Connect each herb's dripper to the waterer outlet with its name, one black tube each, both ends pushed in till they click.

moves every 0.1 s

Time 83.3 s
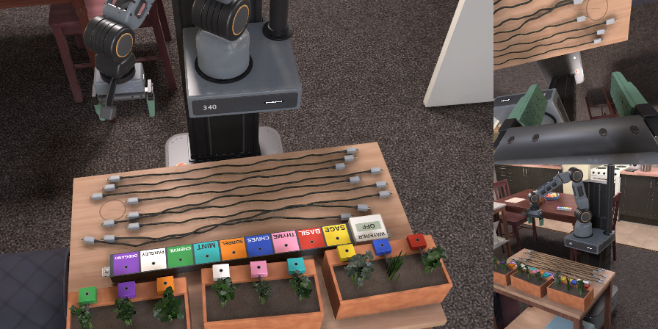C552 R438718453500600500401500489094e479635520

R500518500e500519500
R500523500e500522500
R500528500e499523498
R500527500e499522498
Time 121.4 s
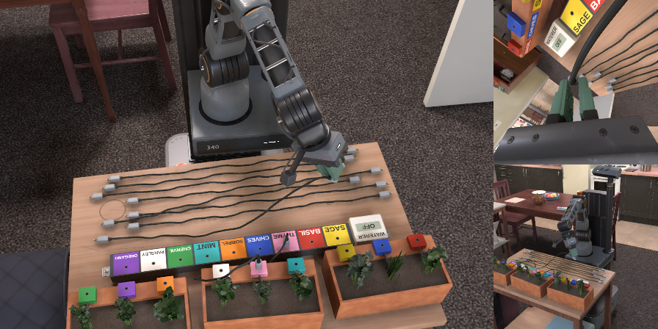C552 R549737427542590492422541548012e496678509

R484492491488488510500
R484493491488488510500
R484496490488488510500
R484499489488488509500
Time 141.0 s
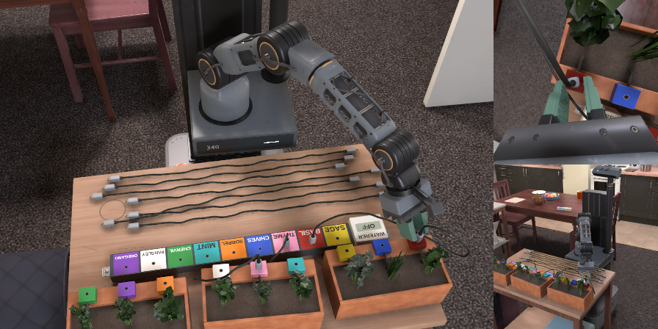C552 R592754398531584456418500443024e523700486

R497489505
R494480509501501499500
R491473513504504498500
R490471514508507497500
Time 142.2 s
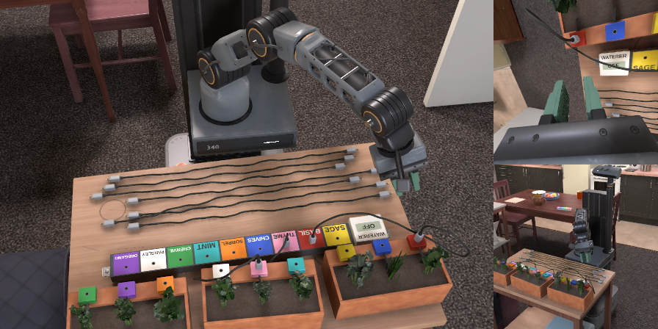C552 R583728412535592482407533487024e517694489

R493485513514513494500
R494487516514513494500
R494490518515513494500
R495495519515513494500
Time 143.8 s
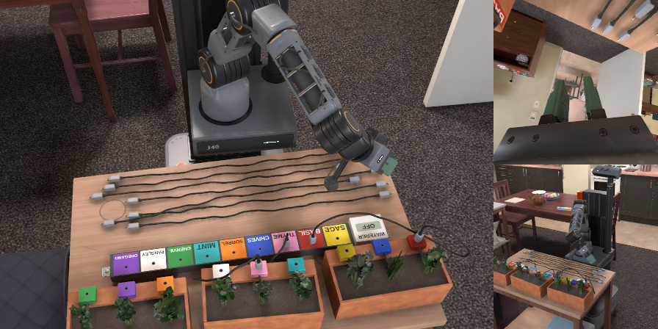C552 R580741435565574515446532578024e506684499

R501522507515513494500
R503523506514513494500
R503522505514513494500
R503522505514513494500
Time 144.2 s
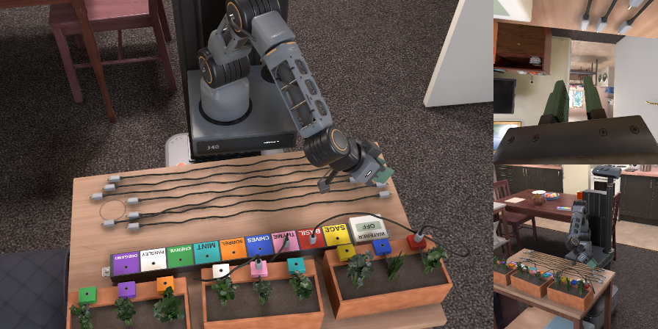C552 R581752438576563516467516593024e506684498

R504523504514513494500
R506526504513511494500
R508529504511509496500
R509526504507506497500
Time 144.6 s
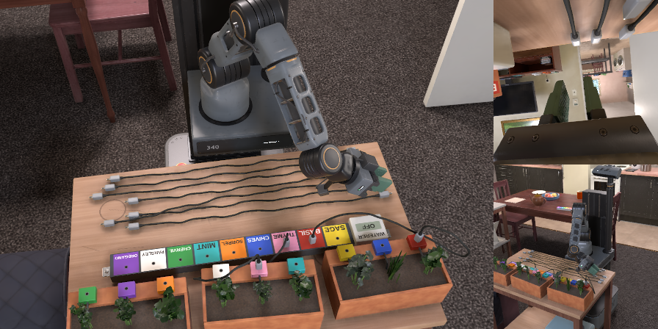C552 R584763440582555514482501598024e508687494

R508521503
R505514501
hold
hold
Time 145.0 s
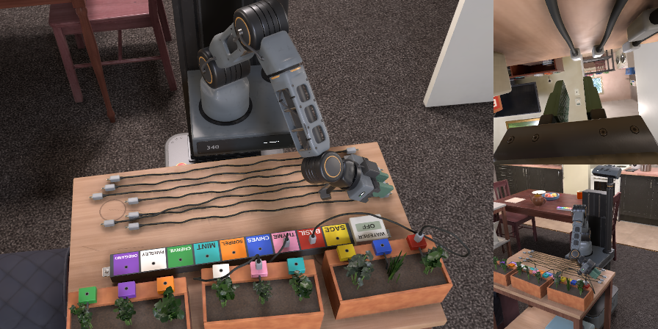C552 R585768440583554514483500599024e510689492

hold
R500500500
R500501501
R501506503
R502512504501499500500
R503516504
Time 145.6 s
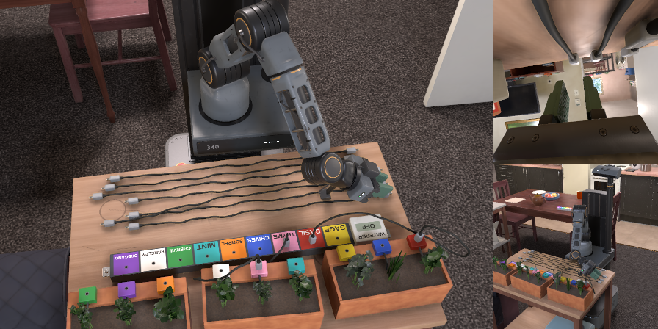C552 R586770441583554515483500598024e511690491

R502516503500499501500
R501514503500499501500
R500511501500499500500
R500508500
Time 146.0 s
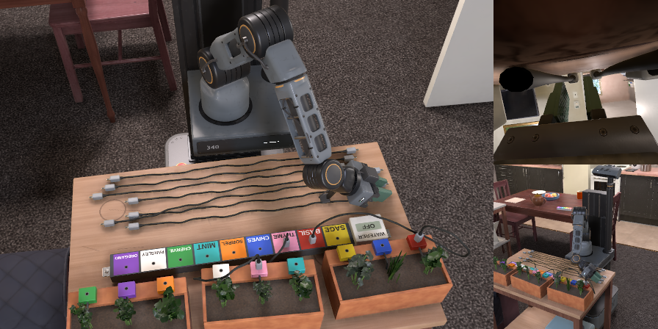C552 R586776442582555516481500598024e513692489

R500507500
R500504500
hold
R500503500500500500476
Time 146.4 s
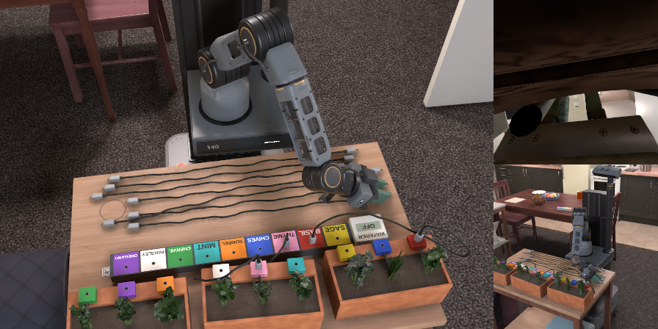C552 R586777442583554516481500598024e513693488

hold
hold
hold
hold
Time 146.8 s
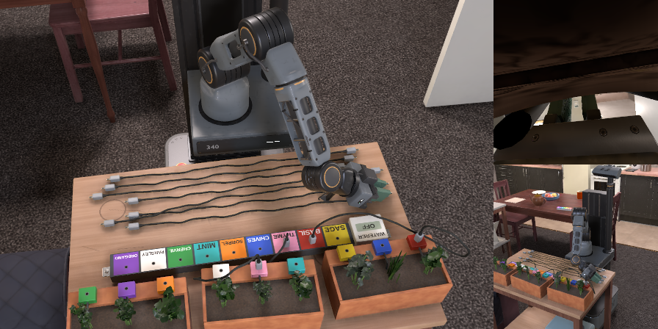C552 R586777443583554517481499598013e513693488

hold
hold
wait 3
R499496498
R496489498499500501500
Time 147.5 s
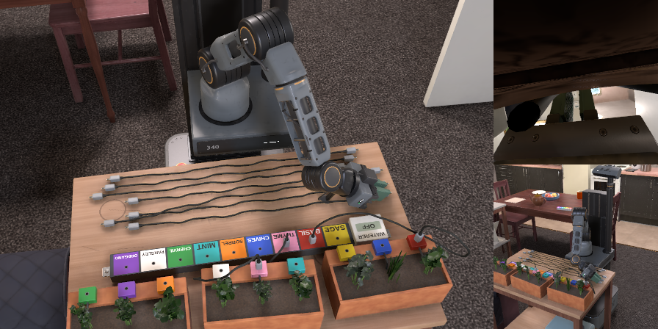C552 R586777442582554516481499598012e513693488

R492478497497498502500
R489472497494495504500
R490471497491492506500
R491473497488489507500
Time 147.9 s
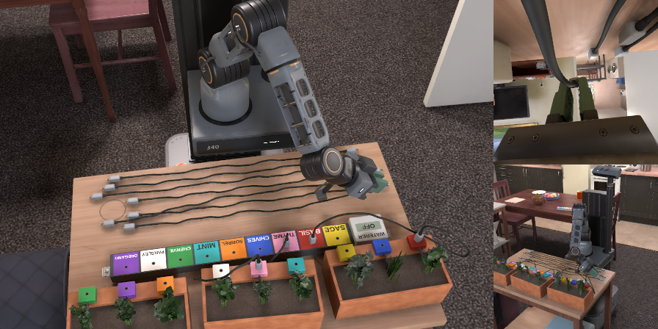C552 R582765441577561517473508596012e509688493

R491476497487488508500
R491477496486488508500
R491478496486488508500
R491478495487488508500
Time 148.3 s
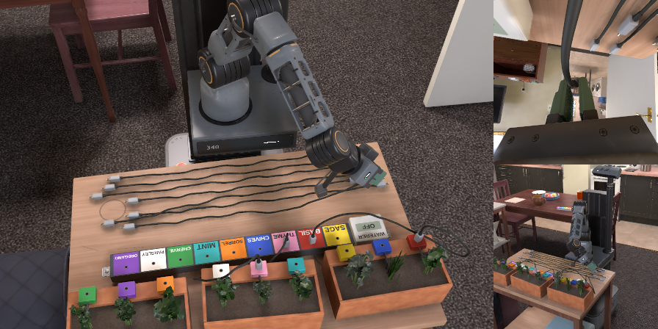C552 R578756439567573517455522586012e506685498

R490479495487488508500
R490480494486488508500
R489481493486488508500
R488482492487489508500
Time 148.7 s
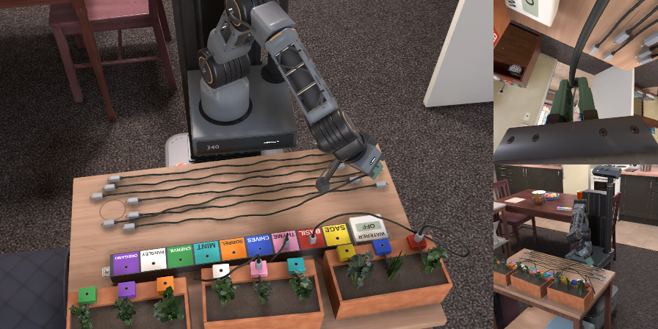C552 R574747436555583512438531572012e505683501

R487483491487488508500
R486485490486488508500
R485486489486488509500
R485487489486488509500
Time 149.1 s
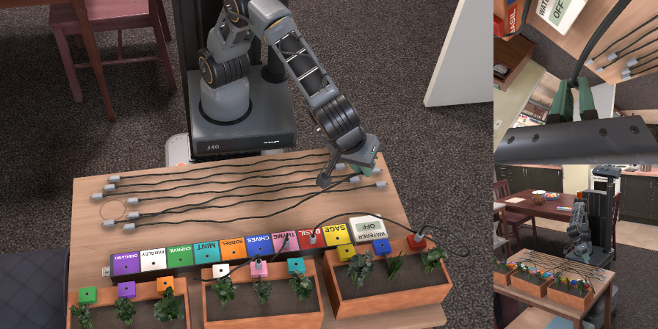C552 R568741432543590503423535553012e504682503

R485488489486488508500
R484489489486488508500
R483489489487489508500
R483491489487489508500
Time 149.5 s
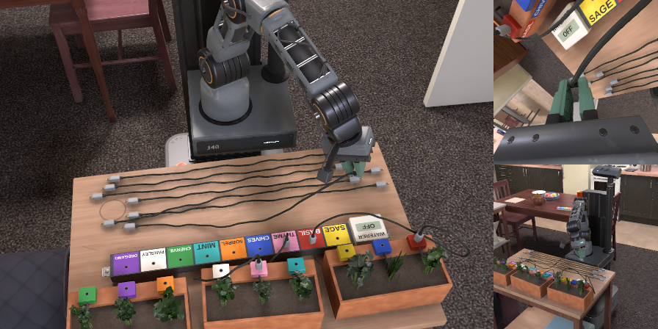C552 R561736428533594492411534532012e503681505

R483493488486488508500
R483495488486488508500
R485501487486488508500
R488508486486488509500
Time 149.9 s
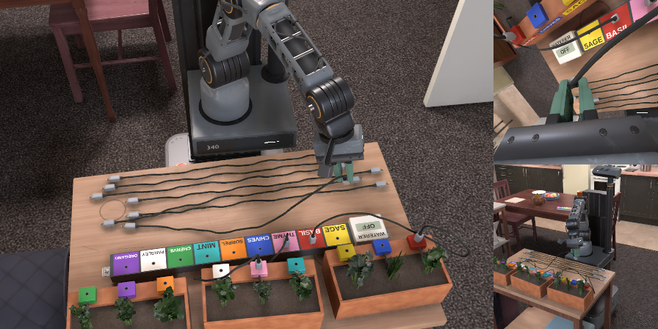C552 R555735423526595480405528512012e501679507

R491514486486488509500
R494517488486488508500
R497520490486488508500
R499521491487489508500
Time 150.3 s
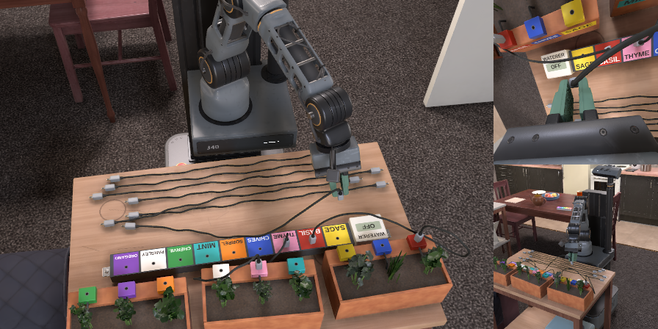C552 R552743418518591463402515488012e501679508

R500523491487489508500
R500524491487489508500
R502527490489490506500
R503528490492493504500
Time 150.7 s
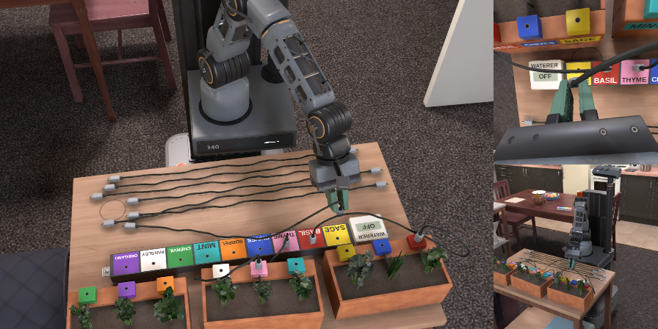C552 R553754413516586451404502472012e503680506

R502524491495496502500
R501517494498499501500
R500509497
hold
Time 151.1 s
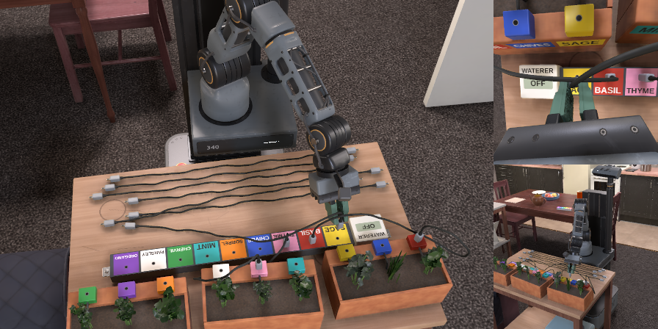C552 R553760411516584449405499470012e505682503

hold
hold
hold
hold
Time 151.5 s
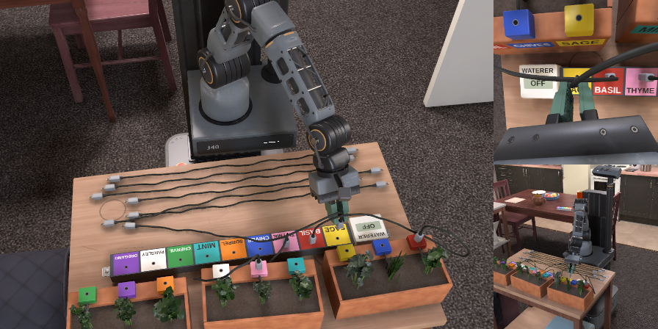C552 R553760411516584449405499470012e505682503

R501505498
R501511497500501500500
R501514497
R500513498
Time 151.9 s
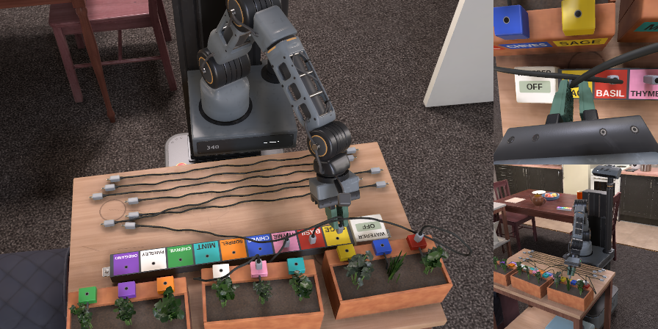C552 R553764410515584449404499471012e506683501

R500511499500501500500
R500509499
R500506500
R500506500
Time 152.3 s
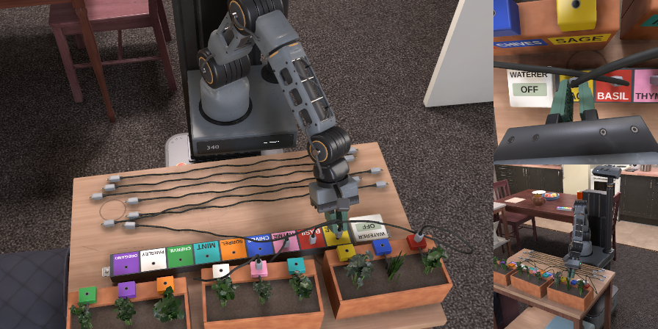C552 R553768410515584449404499472012e507684499

R500505500
R500505500
R500506500
R500508500501500501500
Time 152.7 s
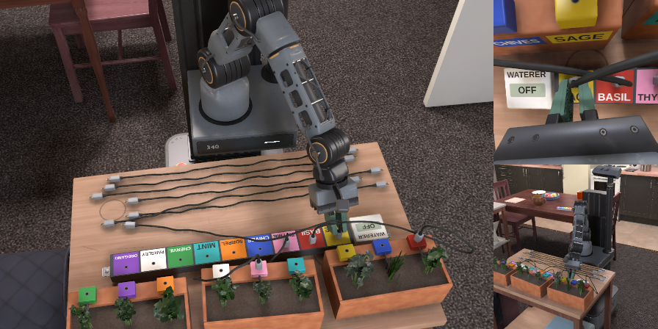C552 R553769410515584448404499472012e507684499

R500508500502500501500
R500509501
R500510501502500501500
R500510501503500501500
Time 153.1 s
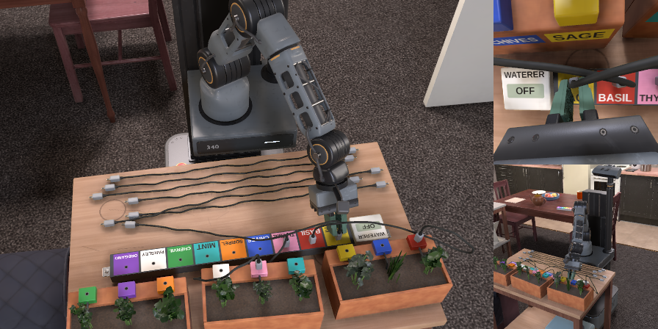C552 R554770410514585448404499472012e508685498

R499509501
hold
R499509501
hold
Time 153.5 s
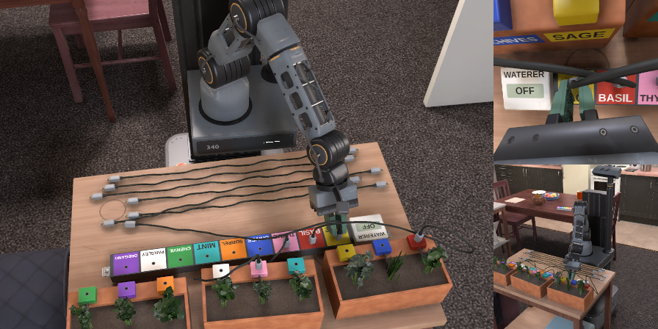C552 R554770410515585449404499472012e508685498

hold
R500505500502500501500
R500502500501500500500
R500500500500500500500
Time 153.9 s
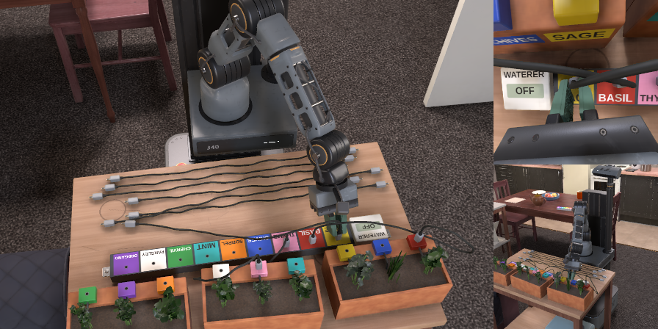C552 R554770410515585449404500472012e508685498

R500499500
hold
R500500500
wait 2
R500501500500500500512
hold
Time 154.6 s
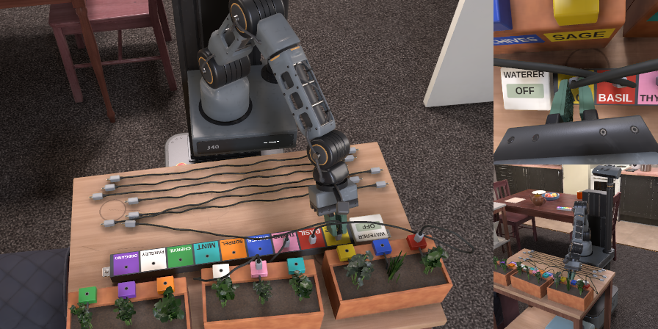C552 R554770410515585449404499472012e508685498

hold
hold
hold
hold
R499495501
